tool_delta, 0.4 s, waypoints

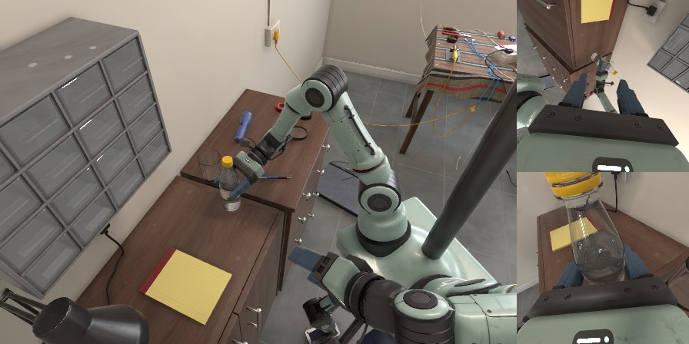R -100 770 640, -70 34 -63, -67 0 74, 66. L 89 544 268, -50 59 64, -60 -77 24, 55. Camera 1668, 0 74 68, 100 0 0

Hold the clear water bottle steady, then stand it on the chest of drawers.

R499500500500500500494 L487510538529509543500
